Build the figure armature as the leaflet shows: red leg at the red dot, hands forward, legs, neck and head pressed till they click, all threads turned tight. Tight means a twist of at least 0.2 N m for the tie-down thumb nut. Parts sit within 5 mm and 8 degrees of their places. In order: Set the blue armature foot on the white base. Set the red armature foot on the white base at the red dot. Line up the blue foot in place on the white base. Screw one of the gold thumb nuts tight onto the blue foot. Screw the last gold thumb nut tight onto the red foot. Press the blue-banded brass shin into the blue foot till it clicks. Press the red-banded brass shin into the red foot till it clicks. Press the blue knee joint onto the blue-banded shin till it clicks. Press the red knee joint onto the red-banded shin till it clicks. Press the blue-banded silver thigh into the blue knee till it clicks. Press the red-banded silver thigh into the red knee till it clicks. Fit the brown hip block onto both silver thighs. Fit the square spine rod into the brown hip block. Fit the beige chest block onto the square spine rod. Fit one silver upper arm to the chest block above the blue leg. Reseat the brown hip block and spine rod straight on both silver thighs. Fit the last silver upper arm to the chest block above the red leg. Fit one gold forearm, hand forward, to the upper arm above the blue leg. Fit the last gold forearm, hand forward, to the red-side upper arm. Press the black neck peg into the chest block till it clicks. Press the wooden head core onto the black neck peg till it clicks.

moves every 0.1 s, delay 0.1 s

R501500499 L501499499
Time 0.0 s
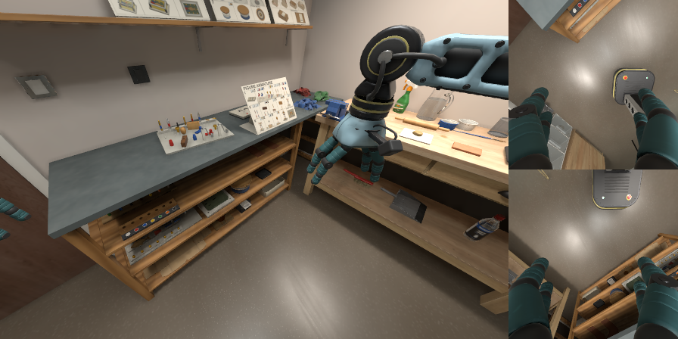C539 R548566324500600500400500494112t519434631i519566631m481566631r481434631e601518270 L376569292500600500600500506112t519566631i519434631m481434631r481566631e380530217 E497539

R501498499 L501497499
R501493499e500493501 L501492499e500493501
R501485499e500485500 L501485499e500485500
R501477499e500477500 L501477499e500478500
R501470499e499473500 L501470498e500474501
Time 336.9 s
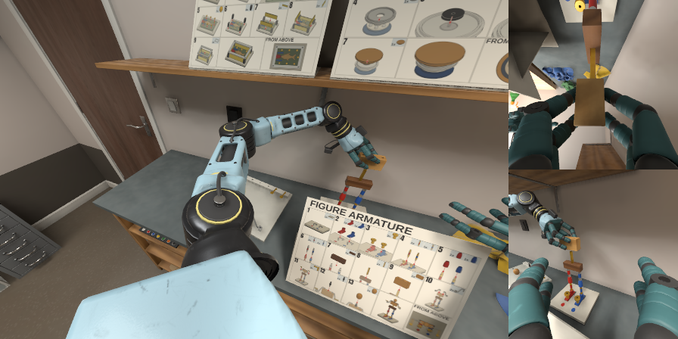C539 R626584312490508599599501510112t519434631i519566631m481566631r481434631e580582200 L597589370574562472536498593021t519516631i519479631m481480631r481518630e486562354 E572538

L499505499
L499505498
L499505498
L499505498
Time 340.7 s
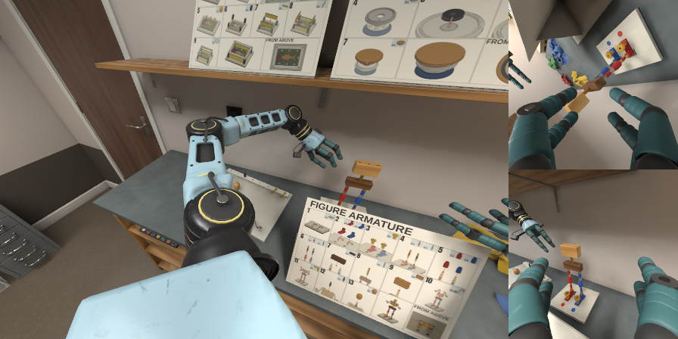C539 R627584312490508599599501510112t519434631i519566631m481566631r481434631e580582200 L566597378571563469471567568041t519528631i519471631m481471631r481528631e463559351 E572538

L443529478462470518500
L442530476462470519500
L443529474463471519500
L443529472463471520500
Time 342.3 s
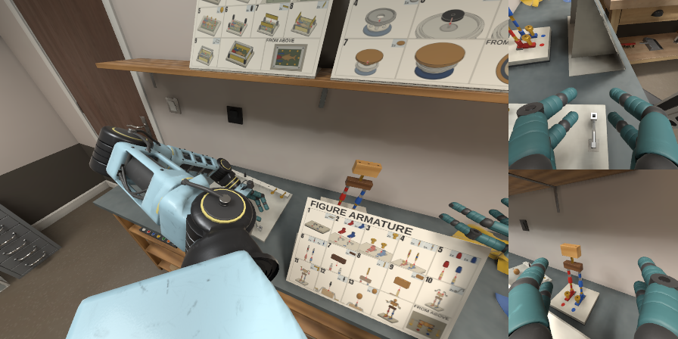C539 R627584312490508599599501510112t519434631i519566631m481566631r481434631e581582201 L503637350566564460448500415041t519528631i519471631m481471631r481528631e429554325 E572538

hold
hold
L500511499t500495500i500505500m500506500r500495500
L499524499501500500500e503516506
L499533499t500495500i500505500e504524508
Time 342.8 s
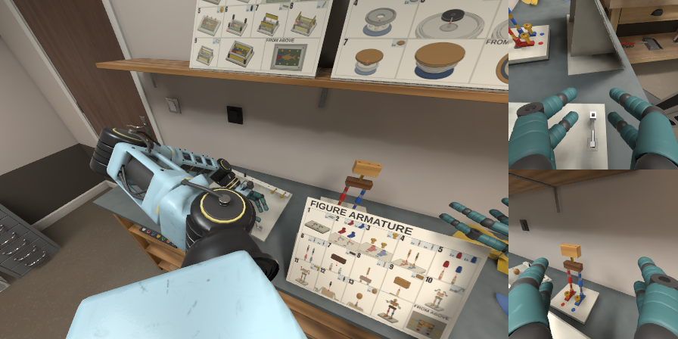C538 R627584312490508599599501510112t519434631i519566631m481566631r481434631e581582201 L502638350566564460448500415040t519528631i519472631m481472631r481528631e429554325 E572538

Re500499501 L500534499t500495500i500505500m500506500r500495500e505525508
L500529498t500495500i500505500r500495500
L500522498t500499500i500502500m500501500r500498500
L499513498t500495499i500508498m500508498r500493499
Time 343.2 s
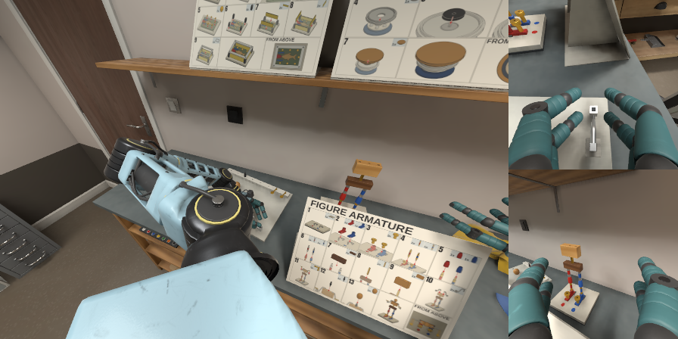C539 R627584312490508599599501510112t519434631i519566631m481566631r481434631e581582201 L503649350566564460448501415027t519521631i519478631m481479631r481522631e431562328 E572538

L499506499t500499500i500501500m500501500r500500501
Lt500495499i500506498m500507498r500494499
Lt500501501i500499501m500498501r500501501
Lt500501500
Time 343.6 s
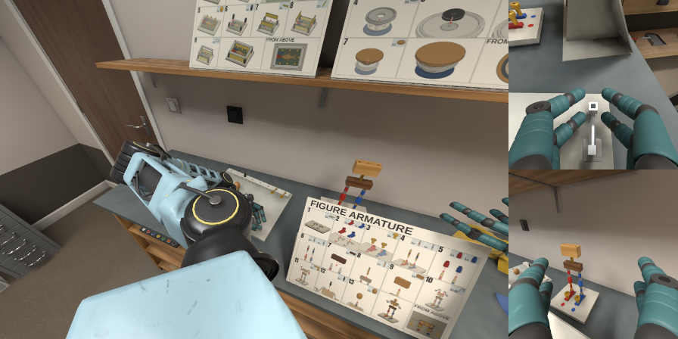C538 R627584312490508599599501510112t519434631i519566631m481566631r481434631e581582201 L502653350566564460448501415018t519517631i519483630m481483630r481518631e431564329 E572538

Lm500497501r500502500
L499499499500501500500r500501500
L499498499
hold
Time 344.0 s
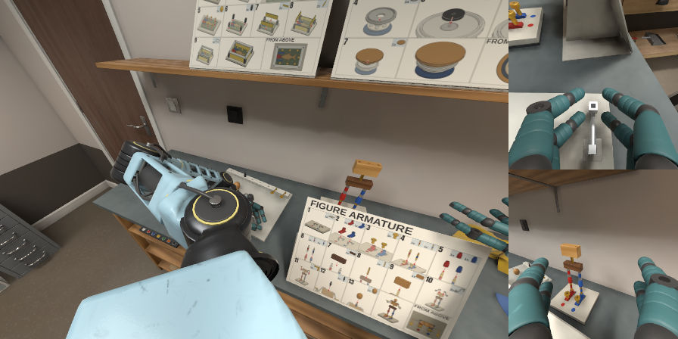C538 R627584312490508599599501510112t519434631i519566631m481566631r481434631e581582201 L502653350565564460447501415021t519519631i519481631m481481631r481519631e432564329 E572538

hold
hold
Lm500508500r500493500
Lm500513495r500487495
Lm500513495r500487495
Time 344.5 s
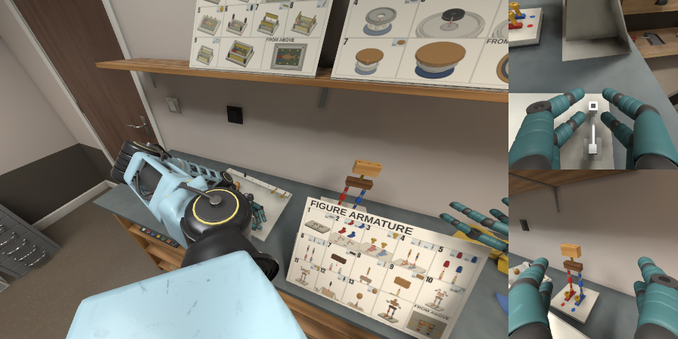C538 R627584312490508599599501510112t519434631i519566631m481566631r481434631e581582201 L502652350565564460447501415022t519519631i519481631m481484631r481517631e432564329 E572538

Lm500513495r500487495
Lm500513494r500488494
Lr500488494
Lr500488494
Lm500512494
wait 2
L500490499
L500480499
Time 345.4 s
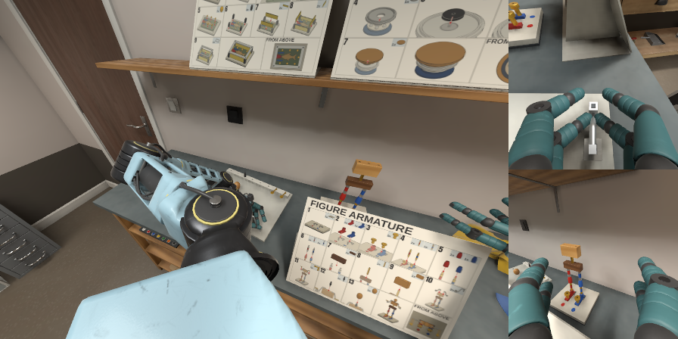C538 R627584312490508599599501510112t519434631i519566631m481566631r481434631e581582201 L502652350565564460447501415022t519519631i519481631m481492629r481509628e432564329 E572538

L503465499
L509453499
L518445500500499500500
L527443501499497499500
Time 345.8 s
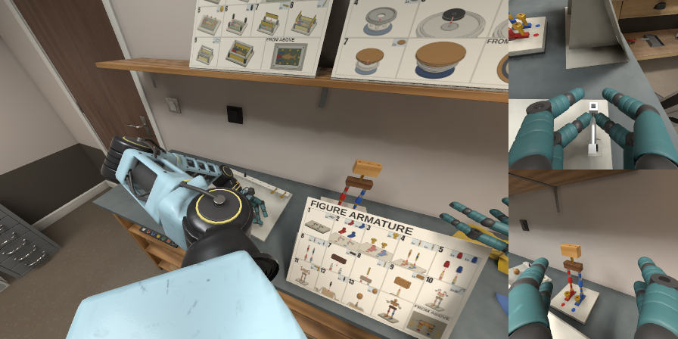C539 R627584312490508599599501510112t519434631i519566631m481566631r481434631e581582201 L504643350565565460447501415022t519519631i519481631m481492628r481509628e430558326 E572538

L536444503499496498500
L543445504500496498500
L549446504500495498500
L554447504500495498500
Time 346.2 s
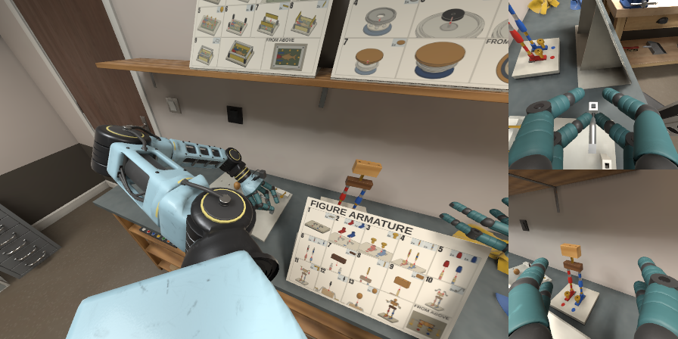C538 R627584312490508599599501510112t519434631i519566631m481566631r481434631e581582201 L515624352567565463450501413022t519519631i519481631m481492628r481509628e429552325 E572538

L557448504500494497500
L560449505500494497500
L563452505500494497500
L565455506500495497500
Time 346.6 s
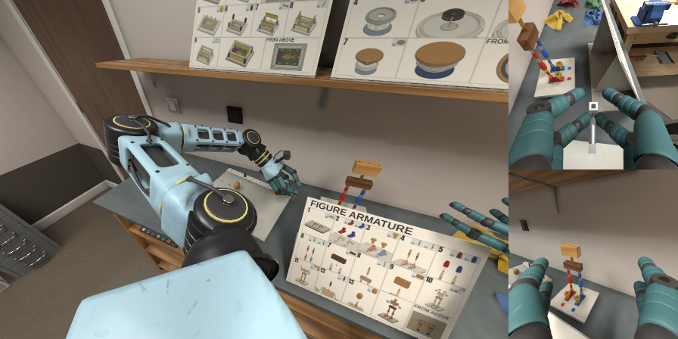C538 R627584312490508599599501510112t519434631i519566631m481566631r481434631e581582201 L534606354569564467456502410022t519519631i519481631m481492628r481509628e434548331 E572538

L568459506499495497500
L570463506500495497500
L572468506500495497500
L574473506500495497500
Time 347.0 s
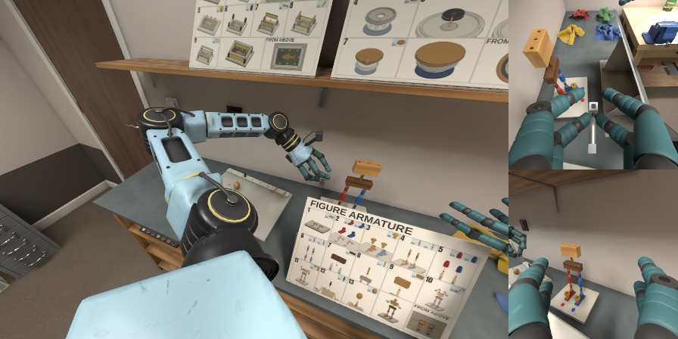C539 R627584312490508599599501510112t519434631i519566631m481566631r481434631e581582201 L556593357572563470461502408022t519519631i519481631m481492628r481509628e447549342 E572538

L576480507500496497500
L577486508500497497500
L577492508500497497500
L575496507500497498500
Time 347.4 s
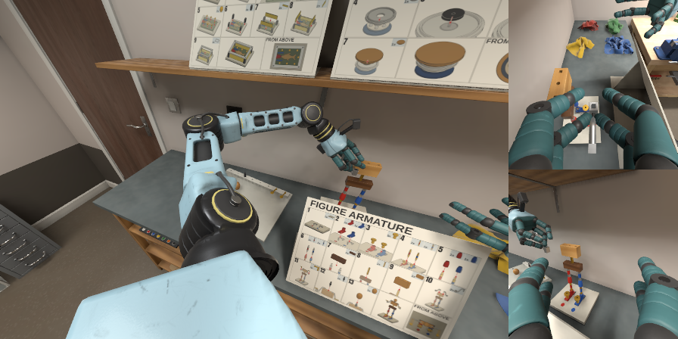C539 R627584312490508599600501510112t519434631i519566631m481566631r481434631e580582201 L582585360574561473464502407022t519519631i519481631m481492628r481509628e468558352 E572538

L571502506e575524499
L564507504501497499500
L548512502
L530514501
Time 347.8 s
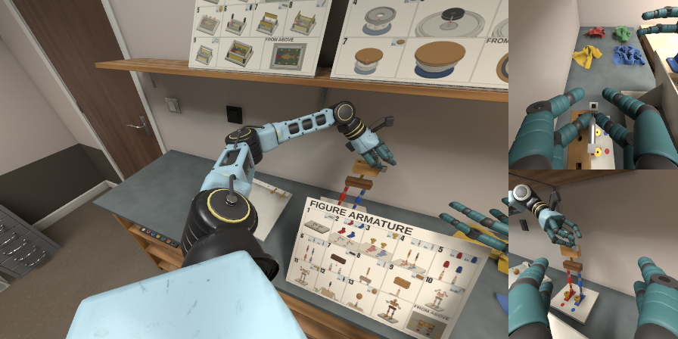C539 R626584312490508599599501510112t519434631i519566631m481566631r481434631e580582200 L606586363575560473465502406022t519519631i519481631m481492628r481509628e493568353 E572538

L514511500
hold
hold
hold
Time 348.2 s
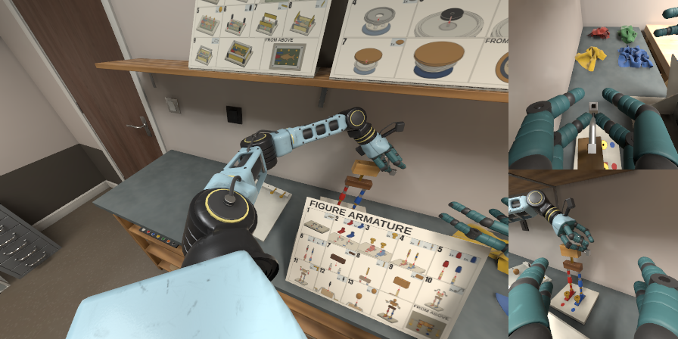C539 R626584312490508599599501510112t519434631i519566631m481566631r481434631e580582200 L614590364576560475467503406022t519519631i519481631m481492628r481509628e500570352 E572538

L500500498
hold
L499500499500499499500
L499500501501497499500
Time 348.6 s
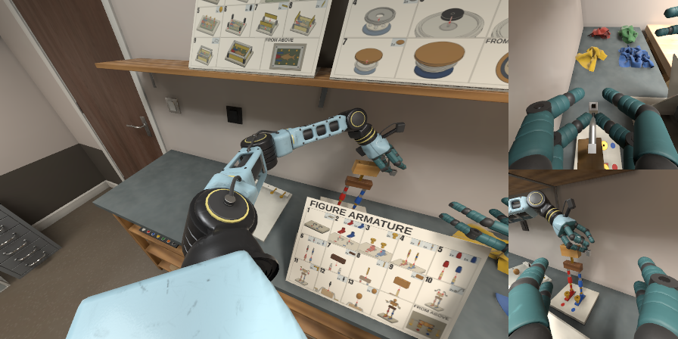C539 R626584312490508599599501510112t519434631i519566631m481566631r481434631e580582200 L614590364576560475467503406022t519519631i519481631m481492628r481509628e501570352 E572538

L500502502501495499500
L500504502501494499500
L500505501501495499500
hold
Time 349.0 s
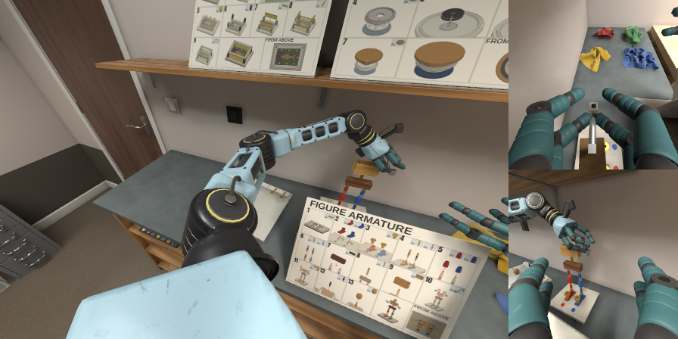C539 R626584312490508599599501510112t519434631i519566631m481566631r481434631e580582200 L615591365578560479472504404022t519519631i519481631m481492628r481509628e500570352 E572538

hold
hold
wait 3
L499500499
L498502499
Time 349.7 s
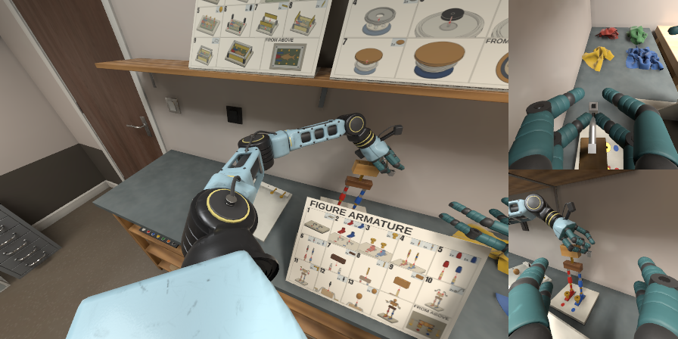C539 R626584312490508599599501510112t519434631i519566631m481566631r481434631e580582200 L615592365579559482474505404022t519519631i519481631m481492628r481509628e499570352 E572538

L498504499
L499505498
L499504498
hold
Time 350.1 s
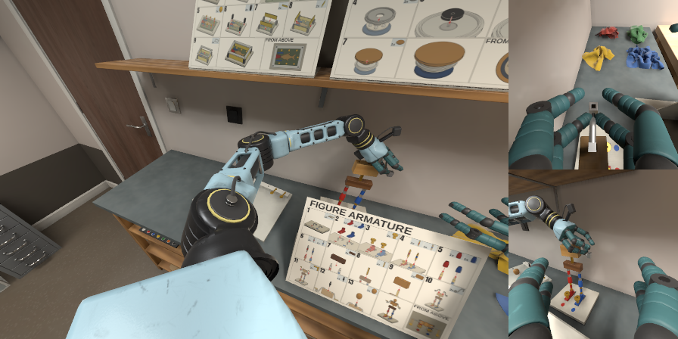C539 R626584312490508599599501510112t519434631i519566631m481566631r481434631e580582200 L615593366579559482474505404022t519519631i519481631m481492628r481509628e498571352 E572538

hold
hold
hold
L499500499
L499502499499499500500
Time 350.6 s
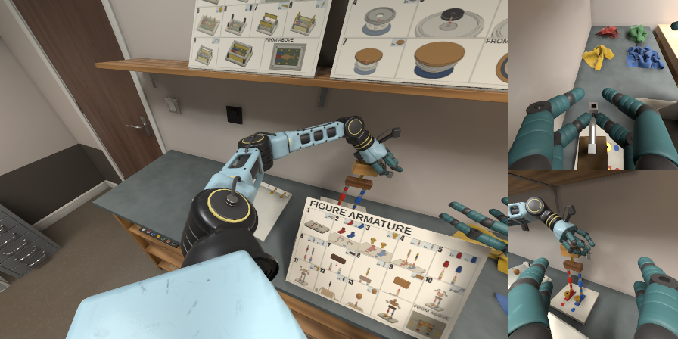C539 R626584312490508599599501510112t519434631i519566631m481566631r481434631e580582200 L615594366579559482474505404022t519519631i519481631m481492628r481509628e498571352 E572538

L500504499
L499505498
L499506498
L499505498
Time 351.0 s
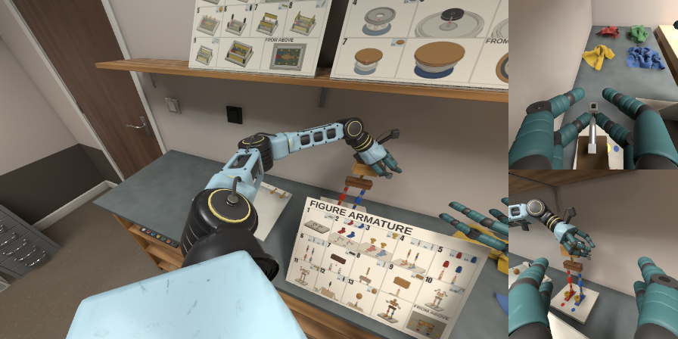C539 R626584312490508599599501510112t519434631i519566631m481566631r481434631e580582200 L615596366579559482475504403022t519519631i519481631m481492628r481509628e498572352 E572538

hold
L499501498
hold
hold
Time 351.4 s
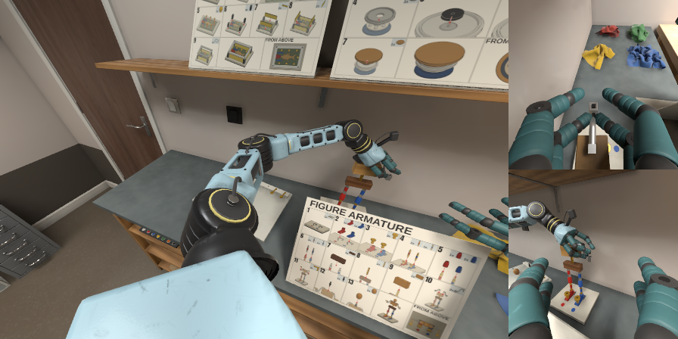C539 R626584312490508599599501510112t519434631i519566631m481566631r481434631e580582200 L615597366579559482475504403022t519519631i519481631m481492628r481509628e498572352 E572538

hold
Lt500501500m500495499r500505499
Li500499500
Lm500494499r500505499
Lm500494499r500506499
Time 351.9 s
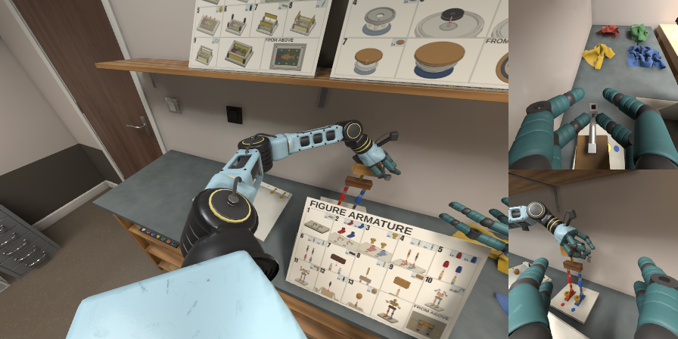C539 R626584312490508599599501510112t519434631i519566631m481566631r481434631e580582200 L615597366579559482475504403023t519520631i519481631m481488628r481512627e498572352 E572538

Lm500491502r500508502
Lm500494503r500506503
L499499499m500497503r500502503
Lm500499502r500501502
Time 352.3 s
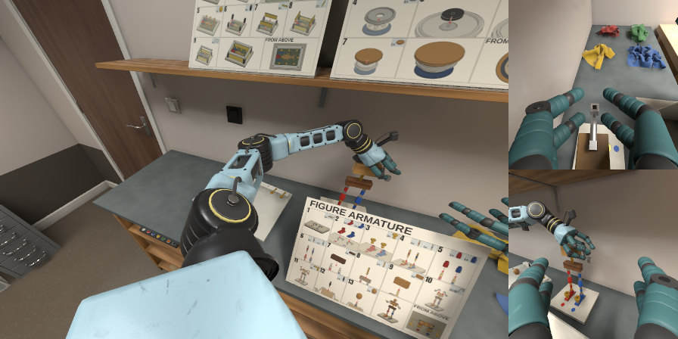C539 R626584312490508599599501510112t519434631i519566631m481566631r481434631e580582200 L615597366579559482475504403023t519520631i519480631m481481629r481519629e498572352 E572538

hold
Lm500500501r500501501
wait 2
Lt500498500i500504499m500503500r500498500
L499497498t500495499i500509497m500508498r500492498
L499490498t500499500i500503499m500503499r500498500
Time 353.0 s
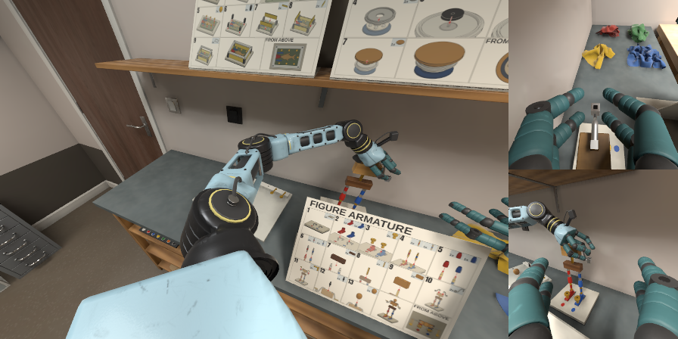C539 R626584312490508599599501510112t519434631i519566631m481566631r481434631e580582200 L615597366579559482475504403021t519519631i519481631m481481631r481519631e498572352 E572538

L499481498i500498500m500498500r500501500
L498467498m500496501r500503501
L494459497i500496501
L475468498502500502500
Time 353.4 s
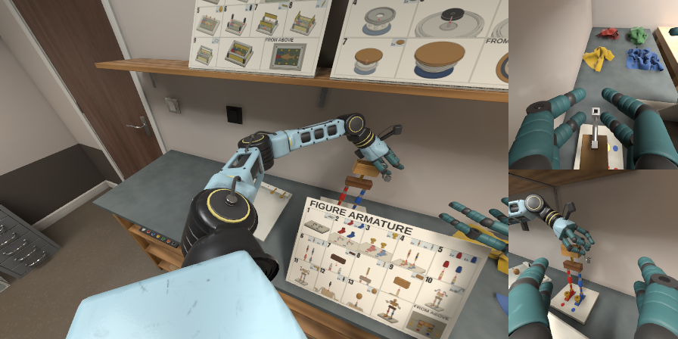C539 R626584312490508599599501510112t519434631i519566631m481566631r481434631e580582200 L615590366579559482475504403020t519518631i519482630m481482631r481518631e499571352 E572538

L454486498503500505500
L436504499504500507500
L428514499504501509500
L426519499505501510500
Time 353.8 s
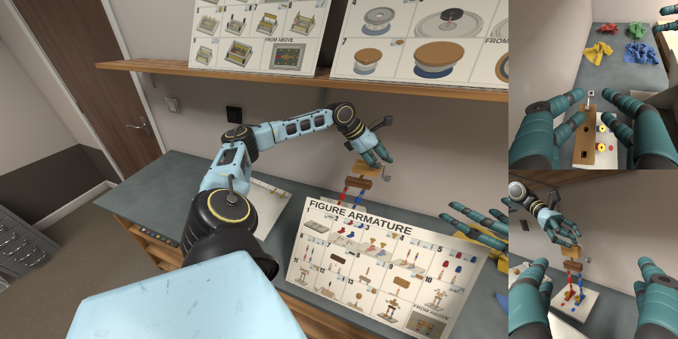C539 R626584312490508599599501510112t519434631i519566631m481566631r481434631e580582200 L599586366576564485476506403021t519519631i519481631m481481631r481519631e487566354 E572538

L425523498505501513500
L426529499505501515500e445476488
L428529501505501517500
L426530501506501519500
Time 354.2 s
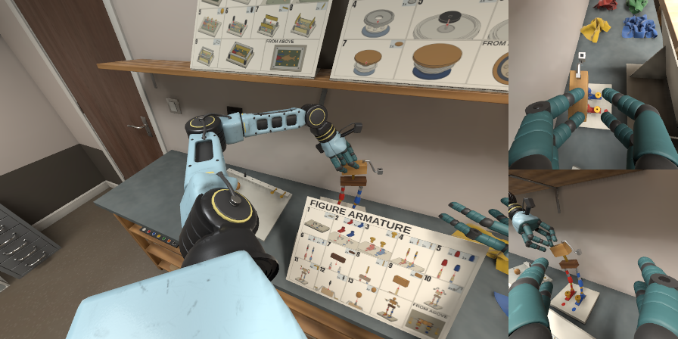C538 R627584313490508599599500510112t519434631i519566631m481566631r481434631e581582202 L575590367568573491474512404021t519519631i519481631m481480631r481519631e466557353 E572538

L423531501506501522500
L422533500507501525500m500506500
L425532500507501526500m500510500
L428522499510501528500m500503500
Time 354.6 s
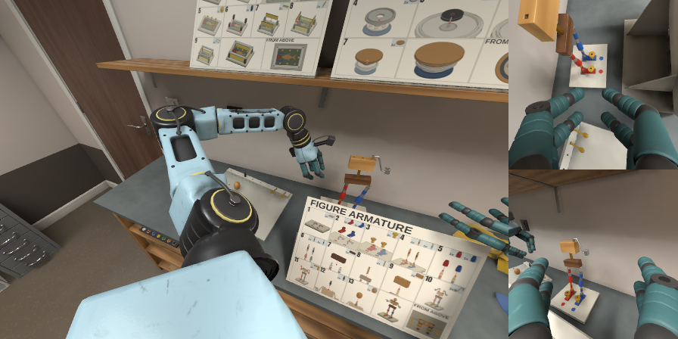C538 R627583313490508599599500510112t519434631i519566631m481566631r481434631e581582201 L550600366549587499470515406021t519519631i519481631m481480631r481519631e451549344 E572538

L428519496512501531500
L428518495514502535500m500499500
L428520497516503538500
L429522499517503542500
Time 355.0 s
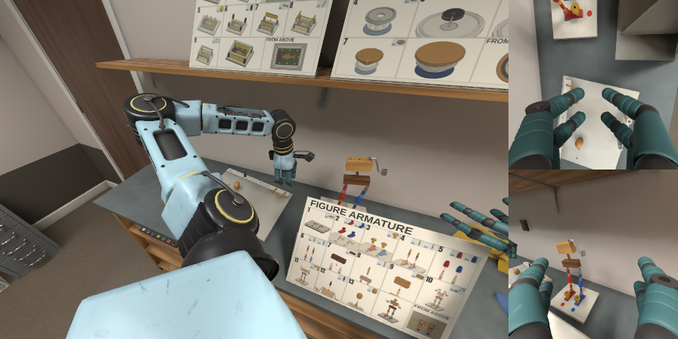C538 R627583312490508599599501510112t519434631i519566631m481566631r481434631e581582201 L524607366515598512463517409021t519519631i519481631m481481631r481519631e444541337 E572538

L430523499517503545500e518486507
L433524498517502546500
L436525498516502545500
L441529498515502542500
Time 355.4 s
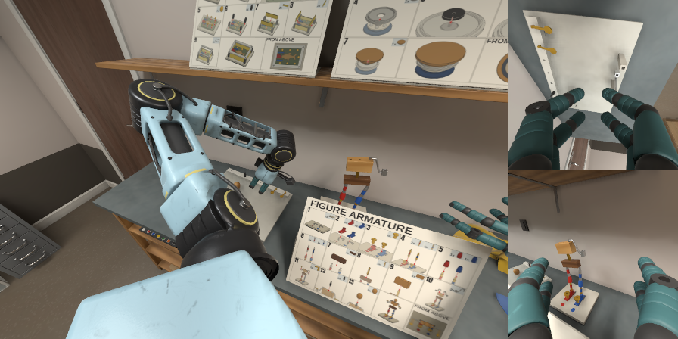C539 R627583312490508599599501510112t519434631i519566631m481566631r481434631e581582201 L500615366467589531452513413021t519519631i519481631m481481631r481519631e447535337 E572538

L445533498513501539500
L453538498511501533500
L461541498509501526500
L474537497506501518500
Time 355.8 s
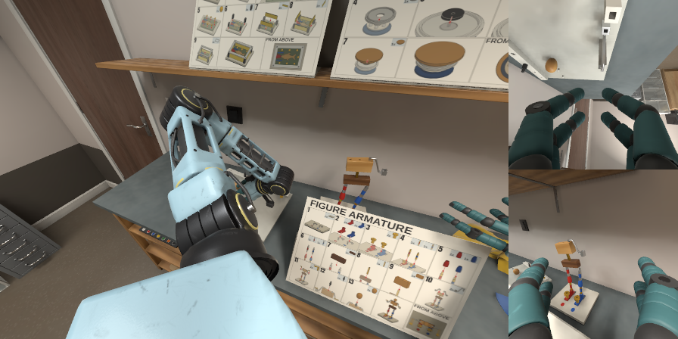C538 R627583312490508599599501510112t519434631i519566631m481566631r481434631e580582201 L481626366434562543448503415021t519519631i519481631m481481631r481519631e458540346 E572538

L485530497
L493519497502500505500
hold
hold
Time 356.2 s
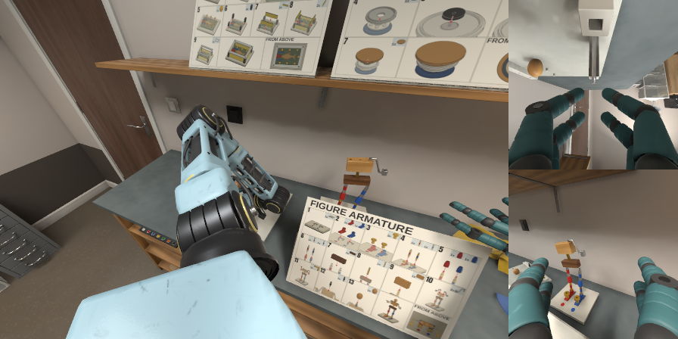C539 R627583312490508599599501510112t519434631i519566631m481566631r481434631e581582200 L476636366427551546447500415021t519519631i519481631m481481631r481519631e464552350 E572538

hold
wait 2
L501493500t500507500i500494500m500494500r500507500
L505486503t500514500i500486500m500486500r500514500
L509482506500503499500
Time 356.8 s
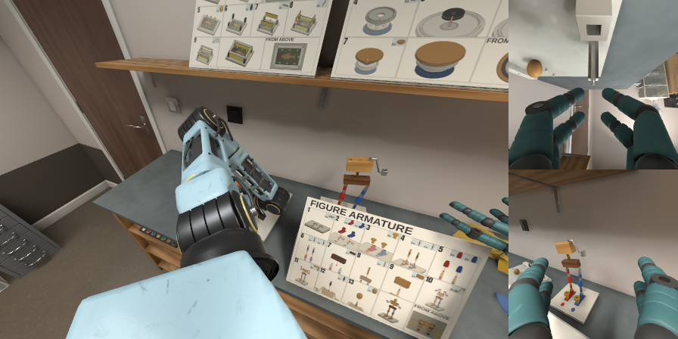C539 R627583312490508599599501510112t519434631i519566631m481566631r481434631e581582201 L476636366427551546447500415023t519520631i519480631m481480631r481519631e464552351 E572538

L512481510500506499500t500509500
L515482514500510499500
L519482517500514499500r500502500
L523483520499519499500
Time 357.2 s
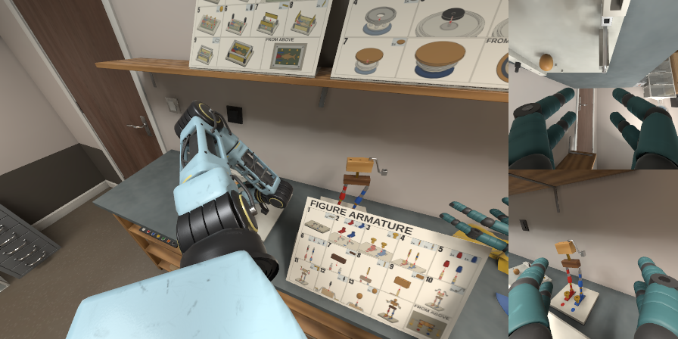C538 R627583312490508599599501510112t519434631i519566631m481566631r481434631e581582201 L480630370431552550442501418049t519533631i519468631m481468631r481532631e463549350 E572538

L527483521500522499500
L530482523500525499500
L533482523500527499500
L536482523499529499500
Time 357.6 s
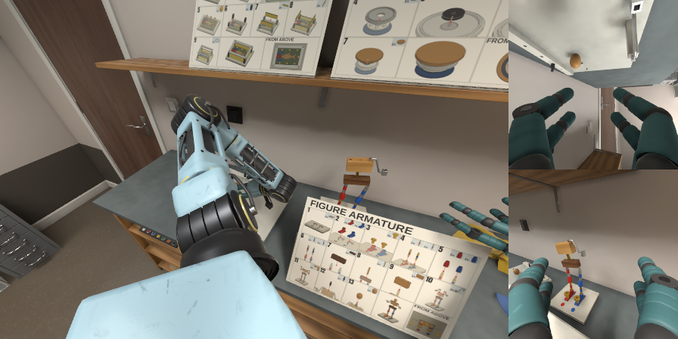C539 R627583312490508599599501510112t519434631i519566631m481566631r481434631e581582201 L490624378445553564425501434050t519533631i519467631m481467631r481533631e462545349 E572538

L539483523499531499500
L542483522500533499500
L544483520500535499500
L546482517500536500500
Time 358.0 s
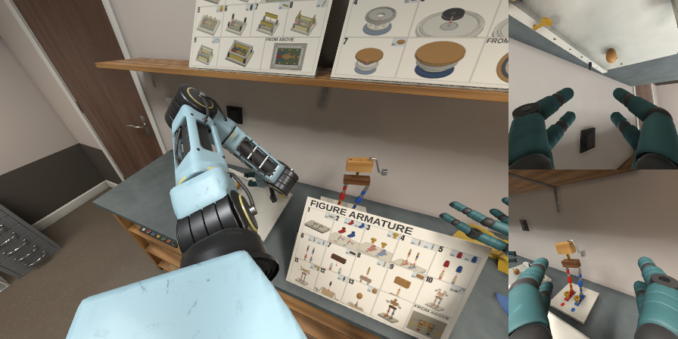C538 R627583312490508599599501510112t519434631i519566631m481566631r481434631e580582201 L503619386470555578407501464050t519533631i519467631m481467631r481533631e461539347 E572538

L547482515500537500500
L548483512500538500500
L549484510501539500500
L549484507501539500500
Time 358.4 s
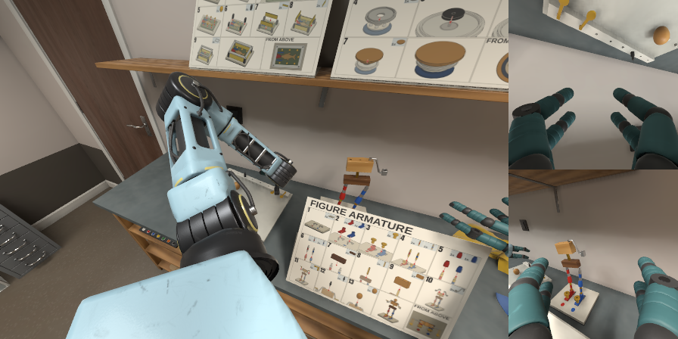C538 R627583312490508599599501510112t519434631i519566631m481566631r481434631e580582201 L520613393505555584400500506050t519533631i519467631m481467631r481533631e460533343 E572538

L548484504501539500500
L546484501502539499500
L545485497502540499500
L542486494502540499500
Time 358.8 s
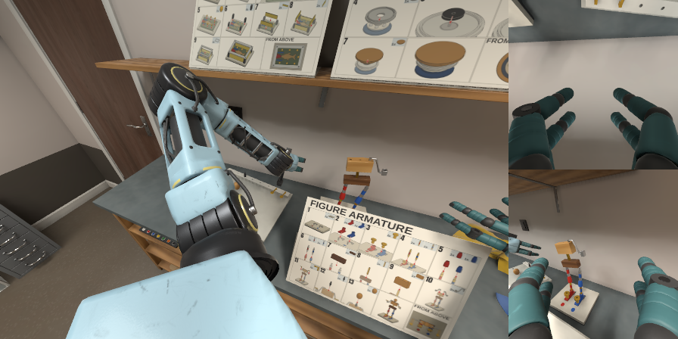C538 R627583312490508599599501510112t519434631i519566631m481566631r481434631e580582201 L538608395541554574413499549050t519533631i519467631m481467631r481533631e458529341 E572538

L540487492503539499500
L537488490503538498500
L534489489502537498500
L530490487502536498500
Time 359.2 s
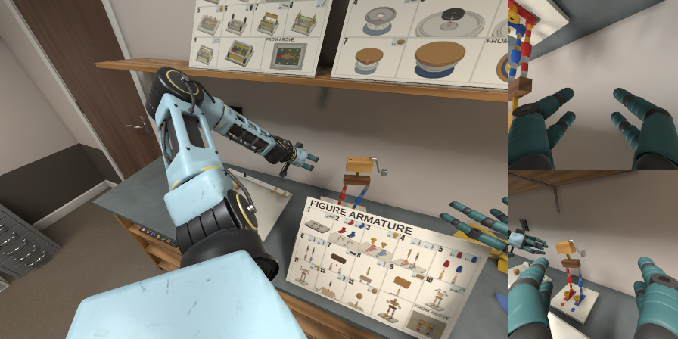C538 R627583312490508599599501510112t519434631i519566631m481566631r481434631e581582201 L554603393570551550443498582050t519533631i519467631m481467631r481533631e456532341 E572538

L526490486502535497500
L523492485502533497500
L520493485501531497500
L517495486501529497500
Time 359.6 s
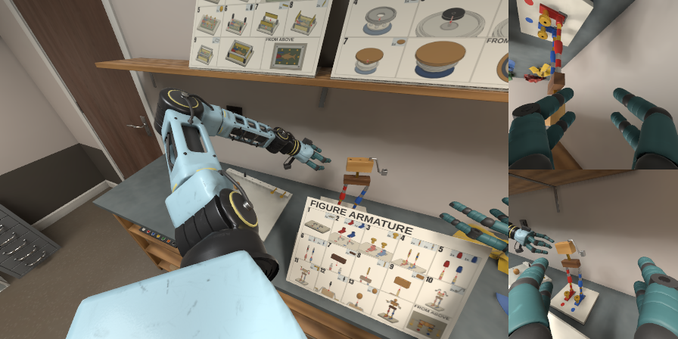C539 R627583312490508599599501510112t519434631i519566631m481566631r481434631e581582201 L564600388586548518481496598050t519533631i519467631m481467631r481533631e455542345 E572538

L515496486500527497500
L512497487500525497500
L509499488500522497500
L506502490500519498500
